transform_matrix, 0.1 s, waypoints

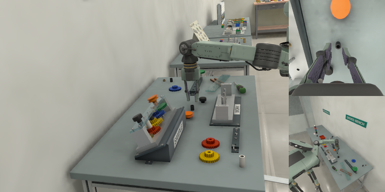R 715 21 69, -1 0 -100, 96 -28 -1, 28. Base. Camera 855 1407 568, 6 -95 -32, -99 -3 -11
matrix: 0.278 0.961 -0.007 0.715 0.961 -0.278 0.004 0.021 0.001 -0.008 -1.000 0.069; gripper: 0.028
base: 0.000 0.000 0.000

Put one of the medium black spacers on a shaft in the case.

matrix: 0.274 0.962 0.001 0.718 0.962 -0.274 0.003 0.020 0.003 0.000 -1.000 0.057
base: 0.000 0.000 0.001
